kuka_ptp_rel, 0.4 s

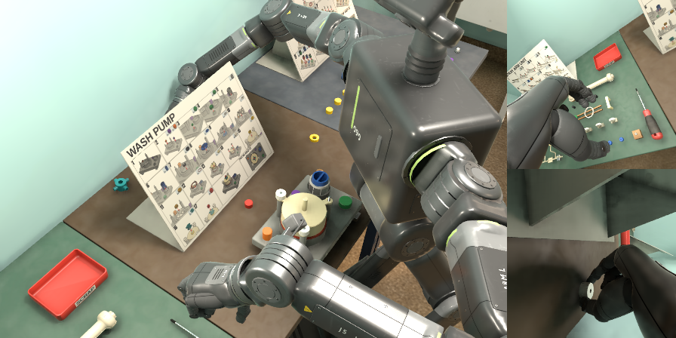R joints 34 71 -67 71 155 -39 -149, 447 -462 834, 59 -4 -80, 12 99 4, 10, tips 14 28 124, 15 64 125, 6 44 71, -10 40 63, -21 40 57. L joints 111 72 -101 118 96 -58 6, 421 249 1143, 1 0 -100, -77 64 0, 62, tips 15 -8 124, 24 -85 125, 7 -85 125, -10 -41 66, -22 -39 60. Torso joints 386. Base. Camera 480 687 1927, -18 -67 -72, -97 25 1

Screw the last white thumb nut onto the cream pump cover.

R: PTP_REL {A1 0.58, A2 1.30, A3 0.01, A4 1.77, A5 -0.74, A6 0.26, A7 1.52}
R: GRIP(0.0)
R: SET_thumb({thumb_x 0.0, thumb_y -1.0, thumb_z -0.8})
R: SET_middle({middle_x 0.1, middle_y 0.1, middle_z -2.7})
R: SET_ring({ring_x 0.0, ring_y 0.0, ring_z -1.5})
R: SET_little({little_x -0.4, little_y -0.2, little_z -1.6})
L: GRIP(62.4)
